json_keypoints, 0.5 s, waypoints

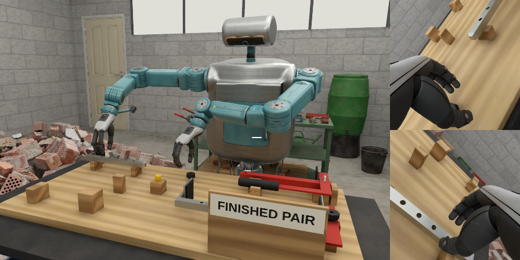R 460 -493 896, 0 0 -100, 100 0 0, 36, tips 15 22 124, 21 72 125, 4 73 125. L 391 -187 857, 1 0 -100, -93 37 -1, 46, tips 15 -17 124, 21 -77 125, 4 -78 125. Base. Camera 1411 221 1222, -92 -33 -22, -34 94 0
{"right": {"points": [460.1, -492.5, 1015.6, 432.1, -492.6, 895.7, 487.8, -492.7, 895.6], "thumb": [15.2, 21.6, 124.1], "index": [21.5, 72.0, 125.5], "middle": [3.9, 72.6, 125.5]}, "left": {"points": [390.6, -186.5, 976.6, 360.8, -174.3, 856.4, 421.9, -198.9, 856.8], "thumb": [15.3, -16.5, 124.0], "index": [21.1, -77.3, 125.3], "middle": [4.2, -77.5, 125.4]}, "base": [0.0, 0.0, 0.000]}

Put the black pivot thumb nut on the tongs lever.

{"right": {"points": [459.8, -492.6, 1015.6, 431.9, -492.7, 895.6, 487.9, -492.8, 895.7], "thumb": [15.1, 22.0, 124.1], "index": [21.5, 72.2, 125.5], "middle": [3.9, 72.8, 125.6]}, "left": {"points": [415.5, -155.8, 976.6, 385.5, -144.0, 856.4, 447.1, -167.8, 856.8], "thumb": [15.4, -16.7, 124.0], "index": [21.1, -76.9, 125.3], "middle": [4.3, -77.3, 125.3]}, "base": [0.0, 0.1, 0.000]}
